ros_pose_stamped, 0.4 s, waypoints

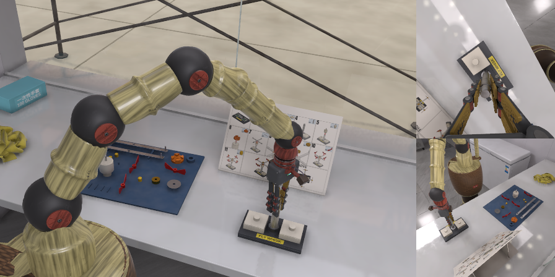R 545 -429 121, 2 -1 -100, -87 49 -2, 24. Base. Camera -560 -587 1094, 78 29 -55, 37 -93 4
pose: {position: {x: 0.5451, y: -0.4292, z: 0.1212}, orientation: {x: -0.504, y: 0.863, z: -0.008, w: 0.004}}
gripper: {position: 0.0235}
base: {forward: 0.0000, left: 0.0000, turn_left: 0.000}

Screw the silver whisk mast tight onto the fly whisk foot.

pose: {position: {x: 0.5451, y: -0.4289, z: 0.1213}, orientation: {x: -0.450, y: 0.893, z: -0.007, w: 0.003}}
gripper: {position: 0.0121}
base: {forward: 0.0000, left: -0.0001, turn_left: 0.000}
